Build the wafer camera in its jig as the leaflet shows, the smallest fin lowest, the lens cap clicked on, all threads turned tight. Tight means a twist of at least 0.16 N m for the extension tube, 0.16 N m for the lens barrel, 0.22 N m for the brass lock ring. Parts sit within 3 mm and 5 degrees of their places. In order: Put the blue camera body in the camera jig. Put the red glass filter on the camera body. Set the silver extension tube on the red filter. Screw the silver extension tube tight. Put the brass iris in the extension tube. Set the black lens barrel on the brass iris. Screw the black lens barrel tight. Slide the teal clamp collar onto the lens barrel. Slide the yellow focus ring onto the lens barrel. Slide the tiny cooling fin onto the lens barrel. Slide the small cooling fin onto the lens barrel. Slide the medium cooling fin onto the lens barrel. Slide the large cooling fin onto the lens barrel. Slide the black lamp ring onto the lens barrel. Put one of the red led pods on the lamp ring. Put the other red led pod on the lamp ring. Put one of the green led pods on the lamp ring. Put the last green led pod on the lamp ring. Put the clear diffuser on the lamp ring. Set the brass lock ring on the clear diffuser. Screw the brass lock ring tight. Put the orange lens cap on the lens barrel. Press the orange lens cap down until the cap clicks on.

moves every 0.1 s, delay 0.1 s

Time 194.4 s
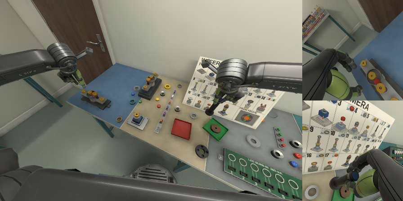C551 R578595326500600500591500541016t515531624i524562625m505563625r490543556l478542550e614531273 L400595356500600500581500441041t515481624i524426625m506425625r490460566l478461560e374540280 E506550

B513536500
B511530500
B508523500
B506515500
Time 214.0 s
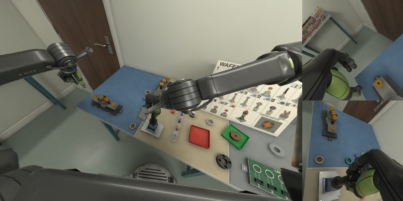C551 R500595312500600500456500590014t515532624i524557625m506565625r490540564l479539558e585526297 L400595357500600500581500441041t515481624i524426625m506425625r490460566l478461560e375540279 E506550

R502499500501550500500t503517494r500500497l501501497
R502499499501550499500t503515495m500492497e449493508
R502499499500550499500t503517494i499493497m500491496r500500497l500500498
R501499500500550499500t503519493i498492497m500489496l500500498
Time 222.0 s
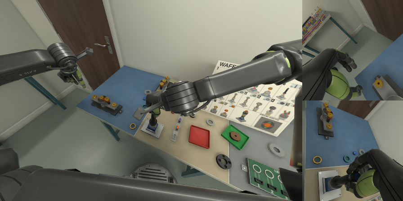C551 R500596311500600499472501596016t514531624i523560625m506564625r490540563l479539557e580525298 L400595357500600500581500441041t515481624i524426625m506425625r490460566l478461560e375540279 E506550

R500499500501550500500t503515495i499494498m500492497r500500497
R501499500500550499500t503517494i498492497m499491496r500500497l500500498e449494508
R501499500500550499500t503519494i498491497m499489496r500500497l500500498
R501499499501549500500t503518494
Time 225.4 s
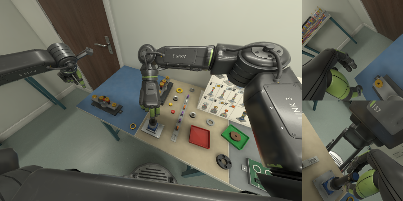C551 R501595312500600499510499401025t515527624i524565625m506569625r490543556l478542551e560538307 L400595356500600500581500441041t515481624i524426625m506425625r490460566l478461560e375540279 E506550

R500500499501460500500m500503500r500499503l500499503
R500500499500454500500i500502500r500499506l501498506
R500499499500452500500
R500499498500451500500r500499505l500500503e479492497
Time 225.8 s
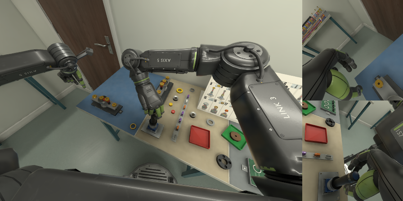C551 R501595312500600500562500421034t515523624i524571625m506572625r490541562l478540556e552538307 L400595356500600500581500441041t515481624i524426625m506425625r490460566l478461560e376540279 E506550

R500499498500451500500i500500501r500500502l500500502
R501499498500451500500r500500502e490488496
R501499498500451500500
R500500498500451500500t500499501
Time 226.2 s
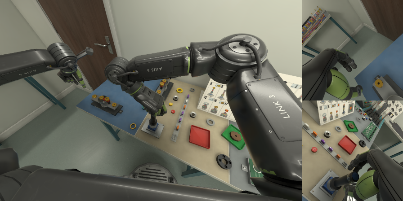C551 R500595312500600500600500493034t515523624i524571626m506572625r490540566l478539559e546532306 L400595356500600500581500441041t515481624i524426625m506425625r490460566l478461560e376540279 E506550

R500499498499451500500
R501499498499451500500
R501499497500451501500e519485496
R501499497500452501500e522476492
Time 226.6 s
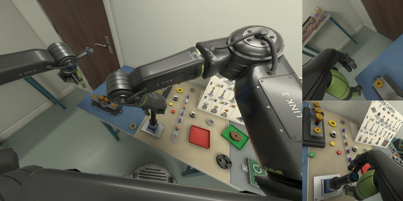C551 R500595312500600500578500562035t515522625i524571626m506572625r490540566l478539559e552528305 L400595357500600500581500441041t515481624i524426625m506425625r490460566l478461560e376540279 E506550

R502499497500452500500
R502499497500451500500
R502499498499451501500
R502499499499451501500
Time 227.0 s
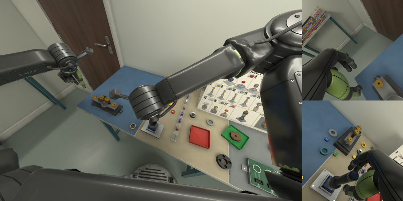C551 R500595311500600500516500599035t515522625i524571626m506572625r490540566l478539559e568524302 L400595357500600500581500441041t515481624i524426625m506425625r490460566l478461560e376540279 E506550

R502499498500451500500
R502499498500451501500
R502500498500452501500
R502499499500455501500
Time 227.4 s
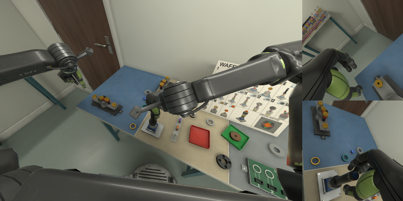C551 R500595311500600500446500584035t515522625i524571626m506572625r490540566l478539559e589530296 L400595357500600500581500441041t515481624i524426625m506425625r490460566l478461560e375540279 E506550

R501499500500471501500
hold
hold
hold
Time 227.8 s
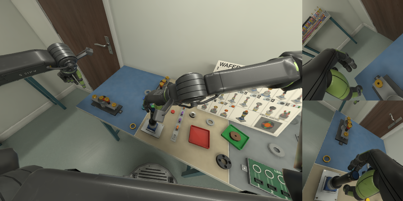C551 R500595311500600500426500567035t515522625i524571626m506572625r490540566l478539559e594532294 L400595357500600500581500441041t515481624i524426625m506425625r490460566l478461560e375540279 E506550

hold
hold
hold
R501500498
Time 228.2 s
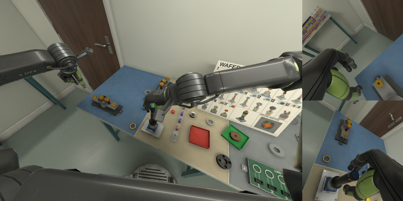C551 R501595311500600500426500568035t515522625i524571626m506572625r490540566l478539559e594532294 L400595357500600500581500441041t515481624i524426625m506425625r490460566l478461560e375540279 E506550

hold
R501500499
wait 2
R501500499t500507500i500493500m500495500
hold
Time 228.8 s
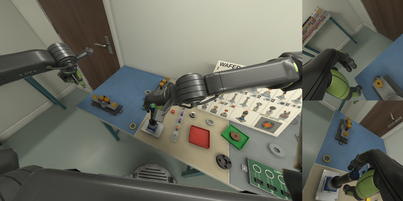C551 R501595311500600500426500568034t515522625i524571626m506572625r490540566l478539559e594532294 L400595357500600500581500441041t515481624i524426625m506425625r490460566l478461560e375540279 E506550

R501500499t500506500i500493500m500495500
Rt500506500i499493500m500495500
Rt500505500i499498500m500495500
Rt500506500m500495500
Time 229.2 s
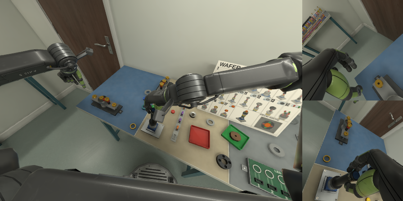C551 R501596311500600500426500568020t515529625i524563626m506566625r490540566l478539559e594532294 L400595357500600500581500441041t515481624i524426625m506425625r490460566l478461560e375540279 E506550

Rt501508497i499494498m500497498
R501499499500502500500t502519493i499487496m500492496r500500497l501500498
R501500499500514500500t502524490i498484494m500489494
R500499499500529500500i498486495m500489495r500500497l501500497
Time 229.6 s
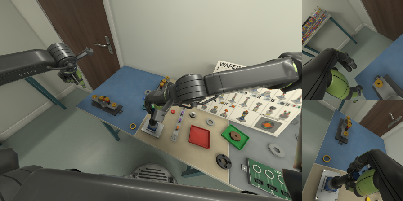C551 R501596311500600500429500570016t515532624i524561626m506564625r490540564l479539558e593532295 L400595357500600500581500441041t515481624i524426625m506425625r490460566l478461560e375540279 E506550

R499499499500540499500t503524491i497486495m500488495r500500497
R500499500500547499500t505525490r500500497l501500498e453485516
R500499500501550499500t507528489i497485495m499486495r500500497l500500498
R501499500501551499500t508531486i497484494m499484493r500500497l500500498
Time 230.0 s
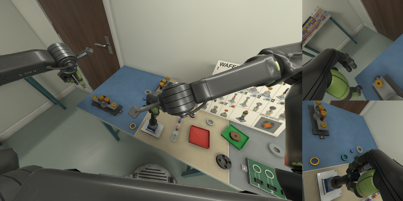C551 R500596311500600499473501596015t512532624i524560625m507564625r490540561l479539556e581529300 L400595357500600500581500441041t515481624i524426625m506425625r490460566l478461560e375540279 E506550

R501499500500551500500t508532485i496483493l500500498
R501499500500551500500t508533485r500501497l500501498e452492504
R502499500500551499500m498483492l500501498
R501499500501551499500e466510505
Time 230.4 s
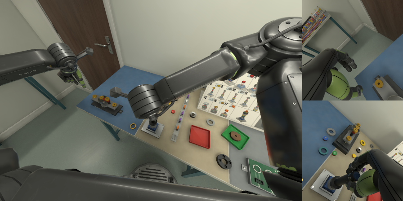C551 R500596312499600500547501588015t513533624i524560625m507564625r490540558l479540553e560525303 L400595357500600500581500441041t515481624i524426625m506425625r490460566l478461560e376540279 E506550

R501499500500550500500
R502499500500550500500m500484493r499501499l500501499
R502499500500550499500
R502500499500548499500
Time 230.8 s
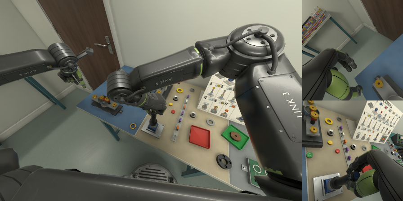C551 R501596312500600500598500522014t513533624i523560626m505563625r490541556l478541551e547531305 L400595357500600500581500441041t515481624i524426625m506425625r490460566l478461560e376540279 E506550

R501500499501540500500t508532485r500502499
R501499499501532500500
R502499499500528500500
R502499499500528500500
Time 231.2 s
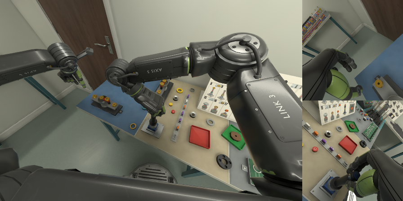C551 R501596312500600500596500471014t514533624i523560626m505564625r490543556l478542551e546533306 L400595356500600500581500441041t515481624i524426625m506425625r490460566l478461560e376540279 E506550

R502499499500528500500
R502499499500525500500e506510503
R501499499500516500500
hold
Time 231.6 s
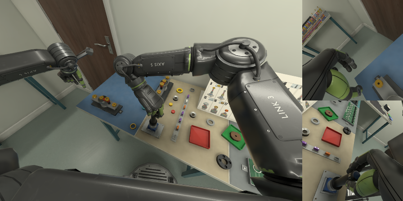C551 R501596312501600500574499433014t514533624i524561626m505564625r490543556l478541551e549537307 L400595356500600500581500441041t515481624i524426625m506425625r490460566l478461560e376540279 E506550

hold
hold
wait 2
R501498498
hold
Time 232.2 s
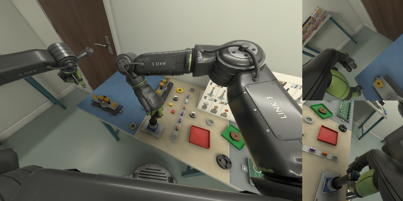C551 R501596312500600500573499431014t514533624i524561626m505564625r490543556l478541551e549537307 L400595356500600500581500441041t515481624i524426625m506425625r490460566l478461560e376540279 E506550

hold
hold
R501499499500508500500
R501498499500515500500
R501498499500518500500
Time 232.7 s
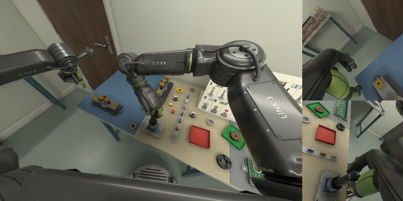C551 R501596312501600500567499426015t514533624i524561626m505564625r490543556l478541551e549537307 L400595356500600500581500441041t515481624i524426625m506425625r490460566l478461560e376540279 E506550

R502498499500516500500
R501498498500510500500
R501498498
hold
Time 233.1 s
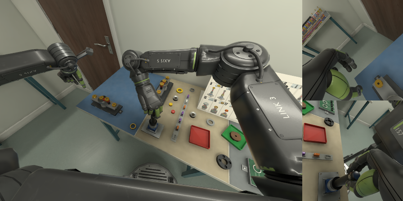C551 R501596312501600499552499415015t514533624i524561626m505564625r490543556l478541551e552538307 L400595356500600500581500441041t515481624i524426625m506425625r490460566l478461560e376540279 E506550

Rt508532486i497481493m500484492
hold
hold
hold
hold
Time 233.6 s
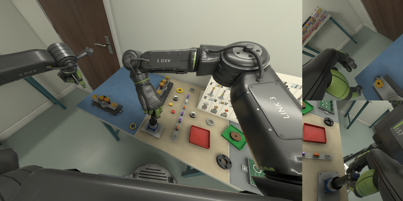C551 R501596312501600499552499415014t515533624i524561626m505563625r490543556l478541551e552538307 L400595356500600500581500441041t515481624i524426625m506425625r490460566l478461560e376540279 E506550

hold
R501498499501505501500e504506501
R501498499501509500500
R502498499500507500500
hold
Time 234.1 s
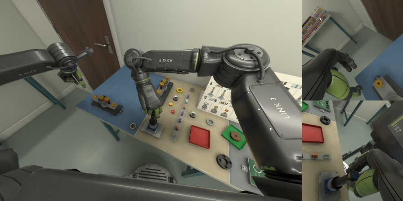C551 R501596312501600500545500411014t515533624i524561626m505563625r490543556l478541551e554539308 L400595356500600500581500441041t515481624i524426625m506425625r490460566l478461560e376540279 E506550

hold
hold
R501498498500505500500
R501498498500510500500
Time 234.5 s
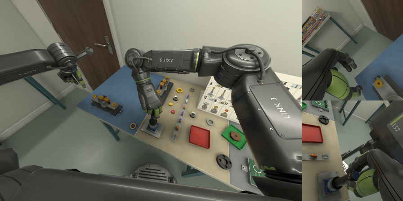C551 R501596312500600500542500409014t515533624i524560626m505563625r490543556l478541551e555539308 L400595356500600500581500441041t515481624i524426625m506425625r490460566l478461560e376540279 E506550

hold
hold
hold
R501498499500506500500
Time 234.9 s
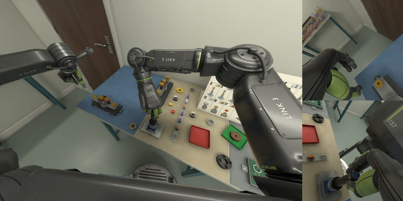C551 R501596312500600500537500407014t514533624i524560626m505563625r490543556l478541551e555539308 L400595356500600500581500441041t515481624i524426625m506425625r490460566l478461560e376540279 E506550

R501498499500510500500
hold
hold
R501498498500501500500
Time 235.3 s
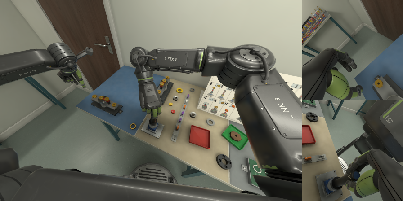C551 R501596312501600500529499404014t513533624i524560626m505563625r490543556l478541551e557540308 L400595356500600500581500441041t515481624i524426625m506425625r490460566l478461560e376540279 E506550

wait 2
Rt507525490i497486494m500488494
Rt503509498i499495499m500496499
Rt500499500i500501500m500501500
R501498499t500497500i500503500m500503500
Rt500496500i500505500m500505500
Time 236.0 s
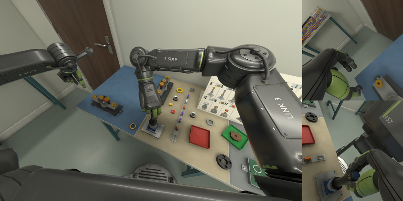C551 R501596312501600500528499404018t513530624i525561626m505565625r490543556l478541551e557539308 L400595356500600500581500441041t515481624i524426625m506425625r490460566l478461560e376540279 E506550

Rt501490500i500512499m500511500r500498504l500500503
Rt502492500i499510499m501507500l500499503
Rt502495500i499505500m501501500r500498507l501498506
Rt501500500r500500504l500499503
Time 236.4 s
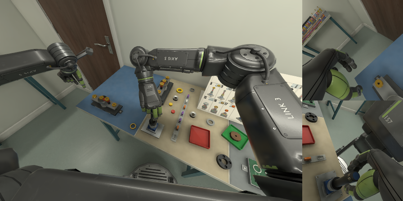C551 R501595312501600499528499404036t514522624i524572625m506574625r490541559l478541554e557539308 L400595356500600500581500441041t515481624i524426625m506425625r490460566l478461560e376540279 E506550

Ri500499500r500500504l500500503
Rl500500502
Rr500500502
Rr500500502
Rl501500501
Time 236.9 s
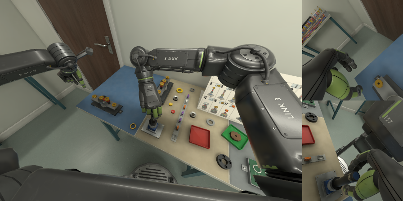C551 R501595312501600499528499404034t515522624i524571625m506571625r490541565l478540558e557539308 L400595356500600500581500441041t515481624i524426625m506425625r490460566l478461560e376540279 E506550

R501498499r500499501
R501494499
R500488498l500499501
R499482498
R498476498
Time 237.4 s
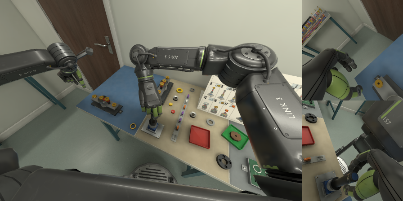C551 R501592312501600499528499404034t515522624i524571625m506571625r490540566l479539559e557537307 L400595356500600500581500441041t515481624i524426625m506425625r490460566l478461560e376540279 E506550

R495472497
R493472496e491482495
R496482497e493486496
R499493498
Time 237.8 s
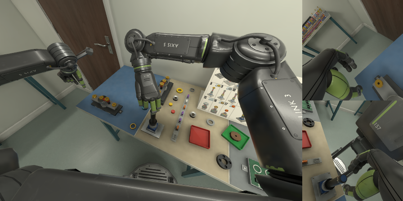C551 R498582312500600500528499404034t515522624i524571625m506571625r490540566l478539560e555532306 L400595356500600500581500441041t515481624i524426625m506425625r490460566l478461560e376540279 E506550

R501499499
hold
hold
hold
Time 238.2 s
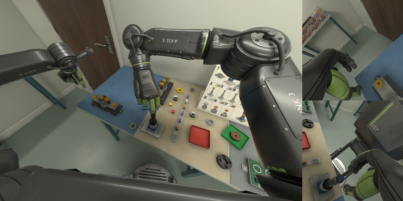C551 R498581311501600499528499404034t515522624i524571625m506571625r490540566l478539560e554531305 L400595356500600500581500441041t515481624i524426625m506425625r490460566l478461560e376540279 E506550

hold
hold
R501500499
hold
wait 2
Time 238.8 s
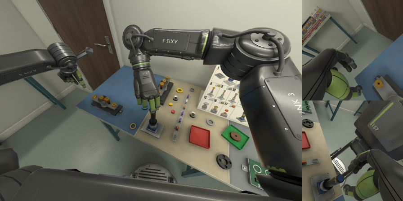C551 R498581311501600499528499404034t515522624i524571625m506571625r490540566l478539560e554531306 L400595356500600500581500441041t515481624i524426625m506425625r490460566l478461560e376540279 E506550

R502498498501482501500t500498500i500502500m500502500
R503498498501464501500e480493498
R503497498500457500500t500499500i500501500e477480492
R504497498500457499500e479472488
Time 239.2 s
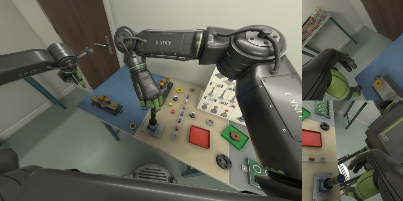C551 R499581311500600500566500424037t515521624i524573625m506573625r490540566l478539560e548527304 L400595356500600500581500441041t515481624i524426625m506425625r490460566l478461560e376540279 E506550

R504498498500458500500e485476489
R505498498500457500500e492483492
R505498499500457500500e498490495
R504497499499460500500e502494497
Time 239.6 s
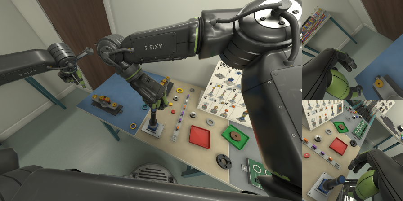C551 R500580311500600501598500479037t515521624i524573625m506573625r490540566l478539560e545519300 L400595357500600500581500441041t515481624i524426625m506425625r490460566l478461560e376540279 E506550

R502498499499475500500
R501498499500491500500
hold
hold
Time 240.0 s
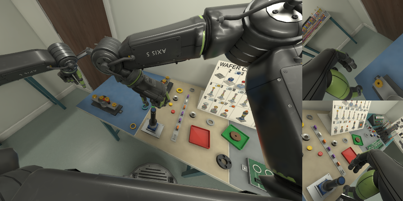C551 R500580311500600500600500502037t515521624i524573625m506573625r490540566l478539560e546518300 L400595357500600500581500441041t515481624i524426625m506425625r490460566l478461560e376540279 E506550

R501513499
R501525498
R501528498e497521509
R500525499e499527511
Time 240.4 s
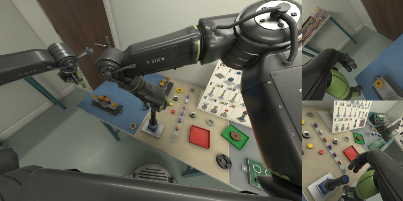C551 R500587311500600500600500501037t515521624i524573625m506573625r490540566l478539560e546520301 L400595357500600500581500441041t515481624i524426625m506425625r490460566l478461560e376540279 E506550

R500520499
R501513498
R501506498
hold
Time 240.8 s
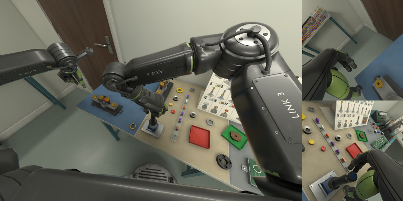C551 R500595311500600500600500501037t515521624i524573625m506573625r490540566l478539560e545529305 L400595356500600500581500441041t515481624i524426625m506425625r490460566l478461560e376540279 E506550

hold
hold
R502499500t500506500i500495500m500495500
R501500500
Rt500505500i500495500m500495500
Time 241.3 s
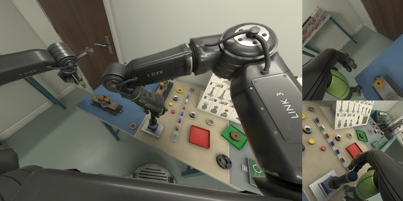C551 R500595312500600500600500501032t515524624i524570625m506571625r490540566l478539560e545529305 L400595357500600500581500441041t515481624i524426625m506425625r490460566l478461560e376540279 E506550

Rt500504500i500495500m500495500
Rt500504500i500495500m500495500
Rt500504500i500495500m500495500
Rt500504500i500495500m500495500
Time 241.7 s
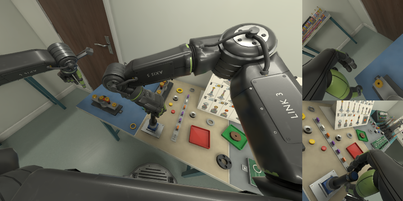C551 R500595312500600500600500501021t515529625i524564626m506564625r490540566l478539560e545529305 L400595356500600500581500441041t515481624i524426625m506425625r490460566l478461560e376540279 E506550

R502499499500502500500t500499500i500499500m500495500
R502499499500511500500t501507498i499496499m500497499
R502500499500519500500t502521493i498491497m500493496r500500498l501501498e500510503
R501500499501515500500t503527491i498488496m500490495r500500497
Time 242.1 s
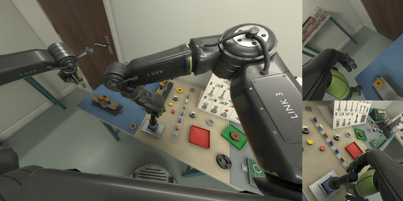C551 R500595312500600500600500490018t514529625i524562626m506562626r490540566l479539560e545531305 L400595357500600500581500441041t515481624i524426625m506425625r490460566l478461560e376540279 E506550

Rt504525491m499490495r500500497l501500497
Ri498488496m499488495r500500497l501500497
Rr500500497
R502499499500501500500r500500497l500500498
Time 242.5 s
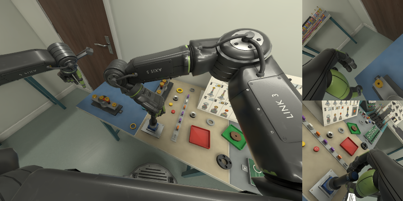C551 R500595312501600500598500481016t513531624i524562625m506562625r490540562l479539556e546531305 L400595356500600500581500441041t515481624i524426625m506425625r490460566l478461560e376540279 E506550

R502499499500506501500t505523492m500489495r500500497l500500498
R501499499500512501500
R501499499500514500500t507525491i498487496m499488495r500501497l500501498
R501499499500514500500t508528489i497486495m499486494l500501498
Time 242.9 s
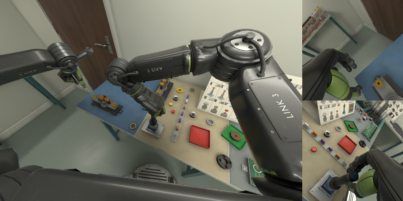C551 R501595312500600500595500470015t512531624i524561625m507562625r490540559l479540554e546532306 L400595357500600500581500441041t515481624i524426625m506425625r490460566l478461560e376540279 E506550

R501499499500509500500t510531486i497485494m499485492
Rt511533486i497484494m500484492r499501499l500501499
Rl500501499
Rm499484492r500501499
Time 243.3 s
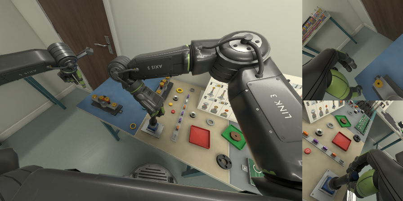C551 R501595312500600500592500460014t512532624i526560625m507562625r490541557l478541551e546532306 L400595356500600500581500441041t515481624i524426625m506425625r490460566l478461560e376540279 E506550

Rt508525490i496488495m498488494
Rt503509498i498496499m499496499
Rt500499500i500501500m501501500r500500501
Rt501497500i501503500m501503500l500500501
Rt501495500i500505500m501505500
Rt503491500i500510500m500510500r500499502l500500503
